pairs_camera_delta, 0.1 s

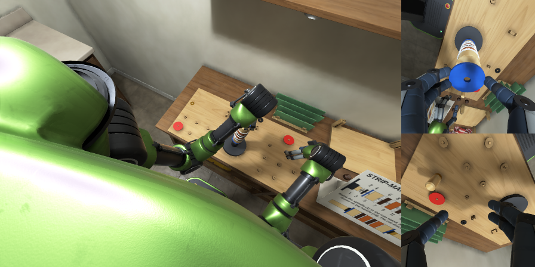R 468 89 735, -11 12 99, -94 32 -14, 67, tips 0 -43 145, 12 41 147, -12 41 147. L 213 -61 650, 16 42 89, 17 -90 40, 52, tips 0 35 145, 12 -35 147, -12 -35 147. Base. Camera 911, 0 -40 -91

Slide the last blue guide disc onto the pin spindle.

R: position x=+0 y=+0 z=+0 grip=+1 thumb thumb_x=+0 thumb_y=+0 thumb_z=+0 index index_x=+0 index_y=+0 index_z=+0 middle middle_x=+0 middle_y=+0 middle_z=+0 | L: position x=+0 y=+3 z=+8 grip=-14 thumb thumb_x=+0 thumb_y=-9 thumb_z=-1 index index_x=+0 index_y=+7 index_z=-1 middle middle_x=+0 middle_y=+7 middle_z=-1 | base forward=+0 left=+0 turn_left=+0.0
